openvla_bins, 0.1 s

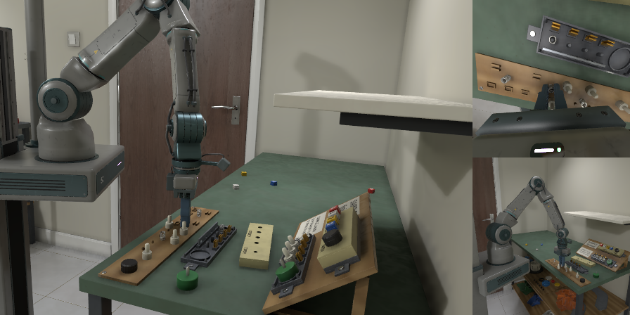R -122 151 894, -5 98 20, 4 20 -98, 11. Base. Camera 1164, 6 -98 -20

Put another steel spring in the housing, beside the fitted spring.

128 125 127 128 128 128 17 128 128 128
